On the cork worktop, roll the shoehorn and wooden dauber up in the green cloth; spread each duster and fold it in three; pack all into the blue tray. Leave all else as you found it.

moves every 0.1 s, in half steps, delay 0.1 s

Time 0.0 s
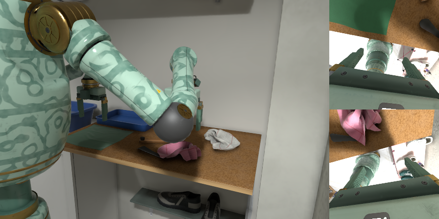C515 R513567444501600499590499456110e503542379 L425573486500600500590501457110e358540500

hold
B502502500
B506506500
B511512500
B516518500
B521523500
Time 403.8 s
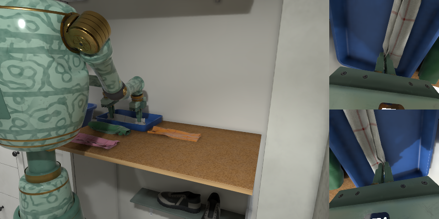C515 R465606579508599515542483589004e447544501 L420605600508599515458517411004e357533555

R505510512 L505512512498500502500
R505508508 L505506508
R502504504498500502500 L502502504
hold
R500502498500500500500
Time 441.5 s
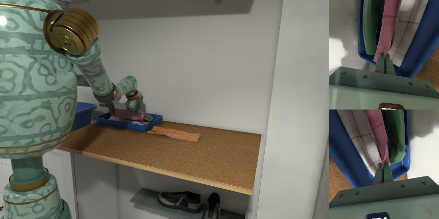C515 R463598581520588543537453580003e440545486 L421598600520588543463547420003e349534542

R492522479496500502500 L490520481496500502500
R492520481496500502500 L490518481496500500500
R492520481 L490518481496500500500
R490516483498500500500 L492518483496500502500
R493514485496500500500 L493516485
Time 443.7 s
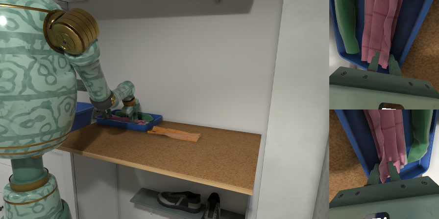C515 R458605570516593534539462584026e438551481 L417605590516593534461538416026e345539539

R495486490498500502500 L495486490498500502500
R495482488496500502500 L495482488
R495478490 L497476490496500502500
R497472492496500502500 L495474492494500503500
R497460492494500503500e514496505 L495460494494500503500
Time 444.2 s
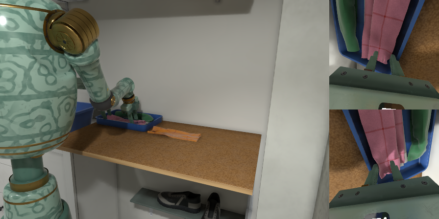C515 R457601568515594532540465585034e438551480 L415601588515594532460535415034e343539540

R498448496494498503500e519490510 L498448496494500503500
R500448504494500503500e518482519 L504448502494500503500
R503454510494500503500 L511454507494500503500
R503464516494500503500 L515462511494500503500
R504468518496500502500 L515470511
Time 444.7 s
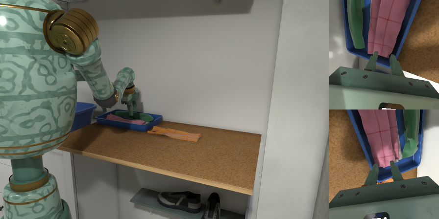C515 R457589569513595527540470586034e442548483 L416589588513595527460530413034e343534543

R503482510 L509482507498500502500
hold
hold
hold
B501500500
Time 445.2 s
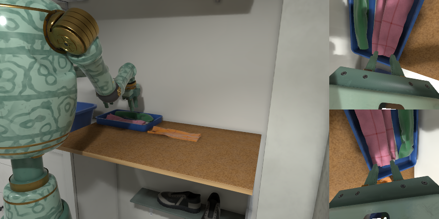C515 R458585571512596525541472587034e443545486 L418585590511596525459528413034e347531544

R500498500 B505500500
B511500500
B516501500
B519501500
L500500500 B521501500
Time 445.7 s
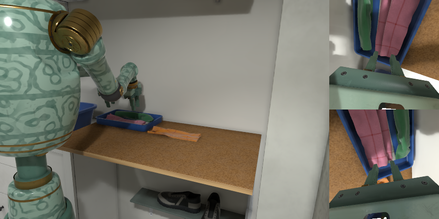C515 R460585576512596526541472587034e445544490 L420585594511596525459528413034e348531548

B520501501
B517500501
B514500500
B509500500
hold
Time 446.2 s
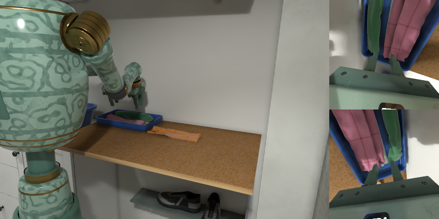C515 R464585585511596525541472587034e448544499 L424585603511596525460527413034e352531557

hold
hold
hold
hold
hold
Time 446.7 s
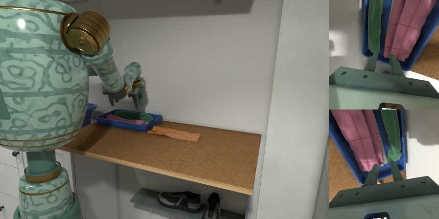C515 R464585585512596526541472587034e449544500 L424585603511596525460528413034e353531558

hold
R498510496500500500494 L497510494500500500494
R495524494 L497522492
R495534492502500500494 L497532490502500500494
R495536492 L497536488
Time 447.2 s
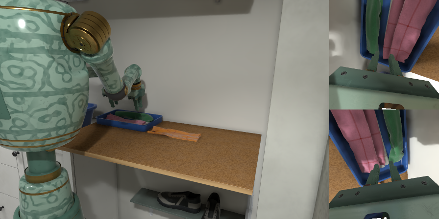C515 R463589584511596525541472587023e448545499 L423588602511596525460528413021e352532557

R493538491502500498494 L495540488502500498494
R493538493 L495540490
R495534494500500500494 L495534492500500500494
R498530496 L497528494
R498526496500500500497 L499526494500500500497
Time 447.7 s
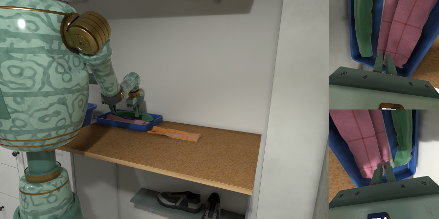C515 R462599582512596526540471587011e445548497 L422598600512596526460529413009e351537554

R498522496 L500522496
R500518498502500500497 L500518498502500500497
R500518498 L500518498
R500516500 L500516498
R500514500 L500514500
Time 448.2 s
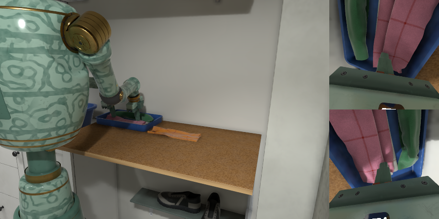C515 R462605582512596527540471587000e443549496 L422604599512596527460529413000e352539553

R498512500e506498501 L500514500
R500512500e506500501 L500512498
R500510498 L498510498
R500506498 L498506498
R500502500 L498502500
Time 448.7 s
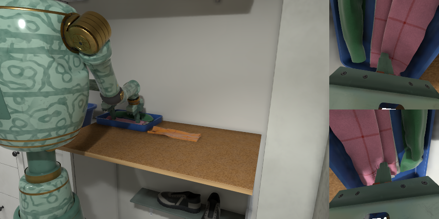C515 R461608582512596527540470587000e444549496 L422608599512596527460529413000e353539552

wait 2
R500502498
L500500500
hold
R500500500
hold
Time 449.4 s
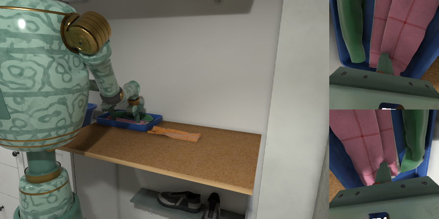C515 R462609582512596527540470587000e444549496 L422608599512596527460529413000e353539552

hold
hold
hold
hold
R500502498
hold
R500500500
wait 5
R500500502 L502500502
R503500506 L503500506
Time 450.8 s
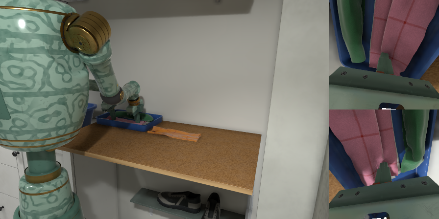C515 R462609582512596527540470587000e444549496 L422608599512596527460529413000e353539552

R505500510 L505500510
R505500512 L507500511500502498500
R505500512502500498500 L507498511
R505500512 L505498512502500500500
R505500510 L505498512
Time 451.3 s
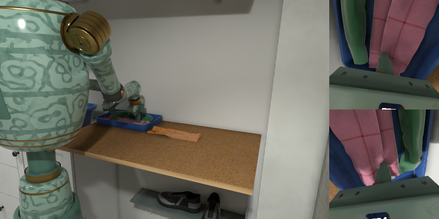C515 R463609584513595527540470587000e445546499 L423608602513596527459529414000e356538552

R505500510 L505500512502500500500
R505500508 L505500508
R503500508 L503500506
R500500504502500500500
hold
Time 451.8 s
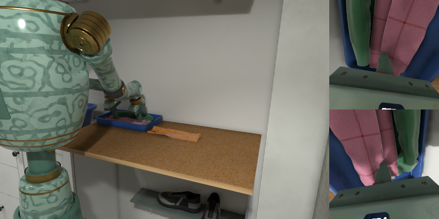C515 R464609587513595528540469586000e446543502 L425608605513595528459531414000e359537552

hold
hold
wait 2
R500492500 L500492500
R500486500 L500486500
R500480500 L500480500
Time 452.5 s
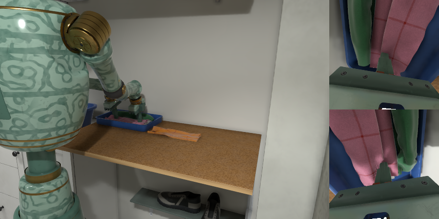C515 R464608587513595528540469586000e445544501 L425607605513595528459531414000e359536552

R500476498 L500478500
R500472498 L498474500
R500470498 L500472498
R497468492498500500500 L497470492
R494466482496500502500e507510489 L493468485498500500500
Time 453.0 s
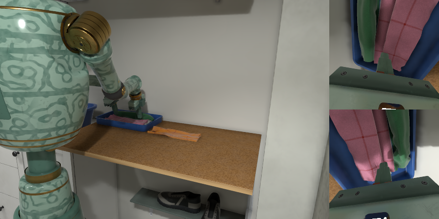C515 R464601587513595528540469586000e445545500 L425601605513595528459531414000e356536553

R491462471494500503500e510518481 L489462471494500503500
R488460459492500503500e510522477 L487458461492500505500
R486458451492500505500e512522475 L486458455490500505500
R488460451490500505500 L484462455490500505500
R488468459 L486468459492500503500
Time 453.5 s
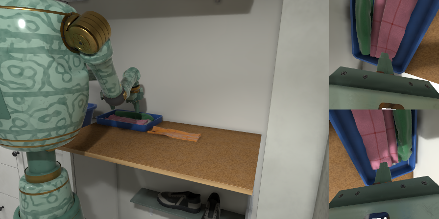C515 R461591577510597523541475588000e447550495 L422590596510597522459525412000e350536555

R491476469494500503500 L489476469494500503500
R494488482494500503500 L494486482
R499496494
hold
hold
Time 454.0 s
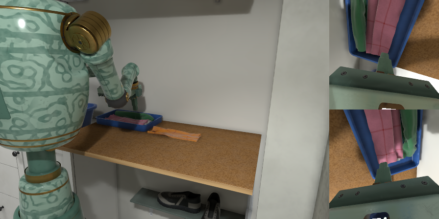C515 R459587572509598519541479589000e450552492 L420586590509598519458521412000e347536556

R504510496498500500530 L492510501496500502530
R507520491496500502500 L484522505494500503500
R511530491494500503500 L477530510494500503500
R513534489492500503500 L473532510492500503500
R511532489492500505500 L473532510492500503500
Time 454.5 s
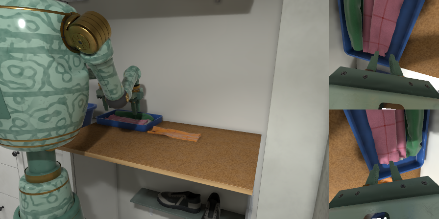C515 R461592570507599515542483589030e450552492 L416591592507599515458517411030e346537556

R511532489492500505500 L475532510494500505500
R509526491494500503500 L479528508494500503500
R507520491496500500500 L484522505494500503500
R503510494498500500500 L490510503
R502504498
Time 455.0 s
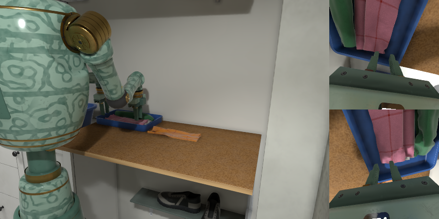C515 R464599568505599510542489590030e450552492 L410599594504599509458510410030e345538555

Re508500499 L500498498
hold
hold
R499498514502500500504 L511500509502500500504
R499500532504500498500 L522500518504500498500
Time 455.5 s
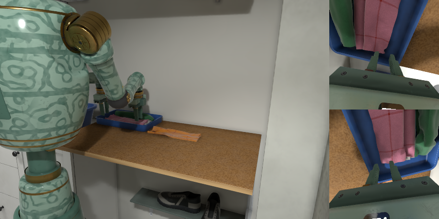C515 R464599568505599510542489590030e451552492 L410599594504599509458510410030e344538555

R500502546506500497500 L530502525506500497500
R500500550506500497500 L535502529506500497500
R498500548506500497500 L535502529506500497500
R500502544506500497500 L530502525506500497500
R501502532 L522502518506500497500
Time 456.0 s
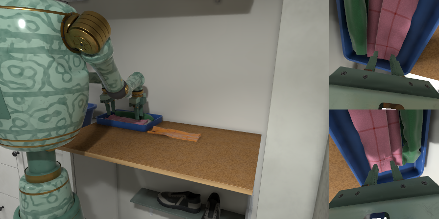C515 R464600580506599514542485590034e448544501 L419600602506599514458515411034e355535555

R498504520504500498500 L513504511
R499508510 L506508505
R501512506 L504512504
R501516506 L504516502
R500520504 L502518502
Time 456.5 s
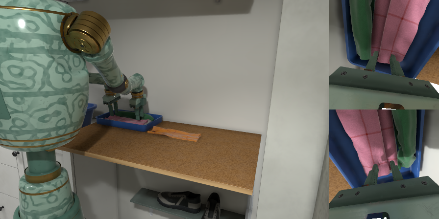C515 R464603585507598516541482589034e448538505 L422602604507599516458517411034e361532554

R500522502 L500520502
R500520502 L502518500
R500516500 L502514500
R500510500 L502510500
R500506500 L500506500
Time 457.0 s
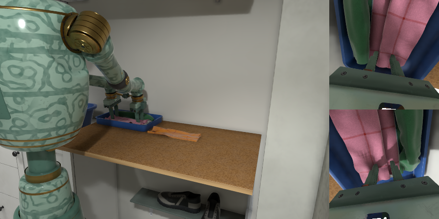C515 R464608586507598516541482589034e448535508 L422607605507599516458517411034e365532552

hold
hold
hold
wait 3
R502502500500500500495 L502498500500500500495
R502502502 L502498504
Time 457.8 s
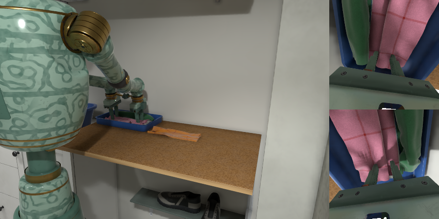C515 R464608586507598516542482589034e448534508 L422608605507598516458517411034e366532551

R502500502500500500495 L503498506500500500495
R502498504 L502498504
R502498504500500500495 L502498502500500500495
R502496504 L502498504
R502496502500500500495 L503498506500500500495
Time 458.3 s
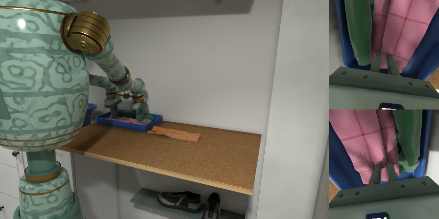C515 R465608587507598516542482589019e450530510 L423607606507599516458517411019e369530551

R502498502
R500498502500500500496 L500498502500500500496
L500500500
R500498500500500498497 L500500500500500500497
hold
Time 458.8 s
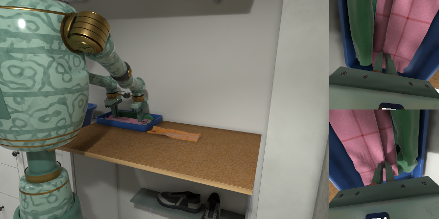C515 R465608588507598516542483589009e450527512 L423607607507599515458517411010e372527550

R500498498500500500497 L500498498502500500497
hold
L498500498500500500500
R500500500500500500505
hold
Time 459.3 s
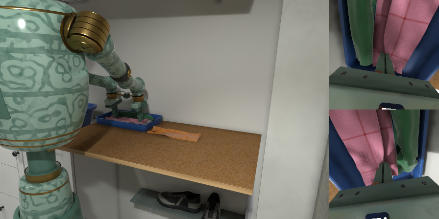C515 R465608587507598516542483589002e450528512 L423607607507598516458518411002e371528551

L500500500500500500505
hold
hold
hold
R500496502502500500500 L500496502
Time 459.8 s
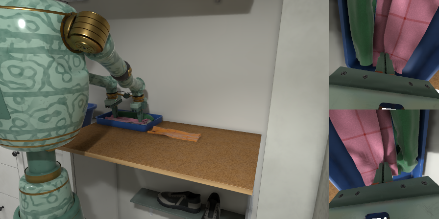C515 R465608588507598516542483589002e450526513 L423607607507598516458518411002e371528550

R503494506504500498500 L502494504502500498500
R505492508504500498500 L505494506504500498500
R503490508504500498500 L503494508506500497500
R505492510506500497500 L505494510506500497500
R505496510508500497500 L503496510508500497500
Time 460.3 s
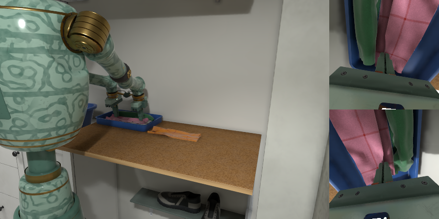C515 R466606589509598519541479589002e450528512 L424606609509598519458521411002e370528551

R505498510508500497500 L507496509508500495500
R505498512508500495500 L505498510508500495500
R505498512508500495500 L505496512508500497500
R505498508508500497500 L503498508506500497500
R502498504 L502498504504500498500
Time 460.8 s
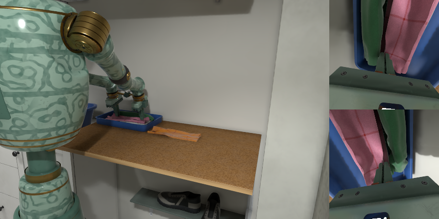C515 R467606592512596526540472587002e449530511 L426605612512596525459528413002e369529551

hold
hold
hold
R500498498500500500518 L500498500500500500518
L500498498
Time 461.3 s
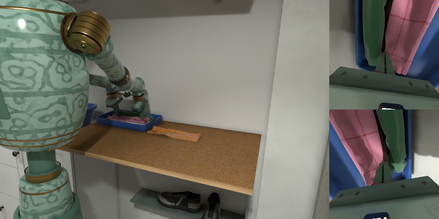C515 R467606593512596527540471587007e449531510 L426606612512596526459529413002e368530551

hold
hold
hold
hold
R498498498 L500498498
R498498496
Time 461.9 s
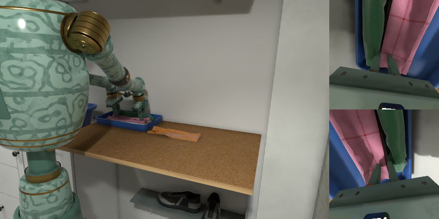C515 R467606593512596527540471587020e449532510 L426605612512596526459529413020e368530551

L498498498
hold
hold
hold
R500492498 L500492496
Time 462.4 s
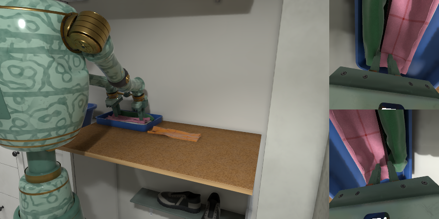C515 R467606592512596527540471587020e448533509 L426605612512596526459529413020e367530552

R498486496498500500500 L498486496498500500500
R497480494 L496482496
R497476494496500502500 L497478494498500502500
R497474490496500502500 L497472490496500502500
R495466488494500503500 L495466488494500503500
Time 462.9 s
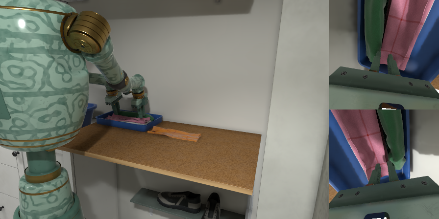C515 R467601591511596525541473587020e448535508 L425601610512596525459527413020e364531553

R488456477488500505500 L488456477488500505500e475492516
R483444465484500505500 L483444465485500507500
R480448458485500507500 L480448460485500507500
R478458456485500507500e513518485 L480456456485500507500
R478470452487500507500e517520483 L478468454487500507500
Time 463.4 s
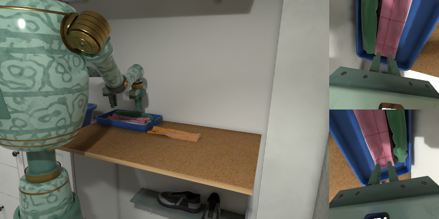C515 R463589583507599514542484589020e447539505 L421589603507599514458516411020e357530557

R480480452489500507500e514522479 L478478454488500505500
R480486456488498505500e512520481 L478486458488500505500
R483490463490498503500e511514487 L483490463490500505500
R490494481494500503500 L492494479
L497498492
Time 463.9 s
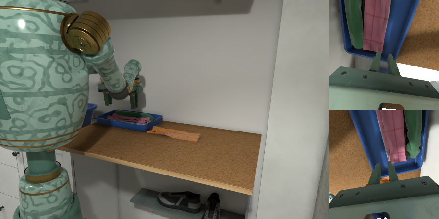C515 R458584573503600505542494591020e451544500 L417584592503600505458506410020e350532558

hold
hold
hold
R500500498 B500494500
B500484500
B500473500
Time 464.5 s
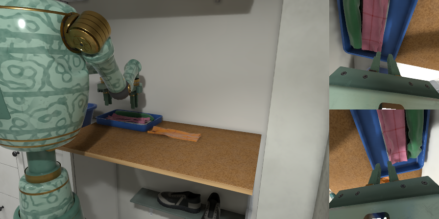C515 R458584572502600505542495591020e452544499 L417584592502600505458505410020e351532558

B501464499
B501456499
B501451499
B500447499
B500444499
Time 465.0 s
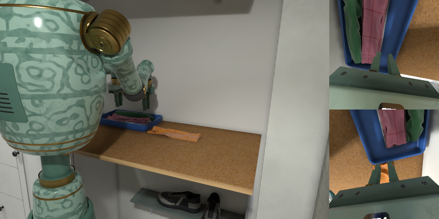C515 R478584564502600505542495590020e470544491 L436584583502600505457505410020e370532550

R500498498 B501445499
B501448499
B500454499
B500462499
B500472499
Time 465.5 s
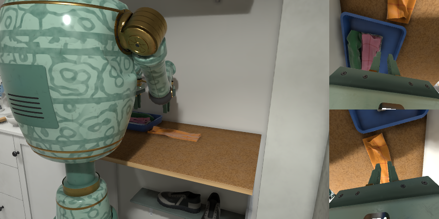C515 R504584552502600505543495590020e496544479 L463584571502600505457505410020e396532538

B500482500
hold
hold
hold
hold
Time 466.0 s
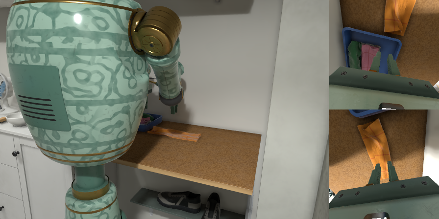C515 R512584548502600505543495590020e504544475 L470584568502600505457505410020e404532534

hold
R511504487500500500528 L511502487500500500528
R520508474 L518508474
R527510464 L525510464500498500500
R535512459500498500500 L530510457
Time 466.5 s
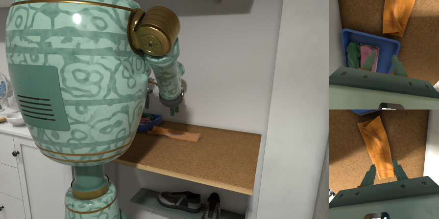C515 R513585546502600505543495590048e505546473 L472585565502600505457505410048e405533534

R534514457 L532512457
R533516461 L531516459
R529518463 L529518463
R525522468e517518468 L527520466
R523526470 L527526468
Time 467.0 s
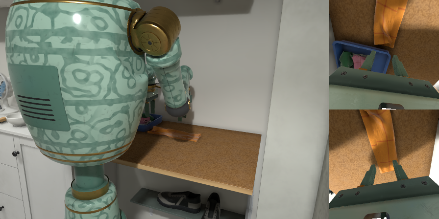C515 R522589535502600505542495591048e511553464 L480589555502600505458505410048e410535530

R522530472 L525528470
R520528476 L522526474
R513522483 L516522481
R505512492 L509512489
L502504496
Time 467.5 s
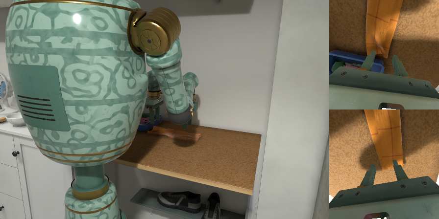C515 R528596528502600505542495591048e512557457 L487596547502600505458505410048e416538525

hold
R500498500
R500500500 L500500500
R498510500 L502510500
R496522500 L504522500
R496532502 L504532500
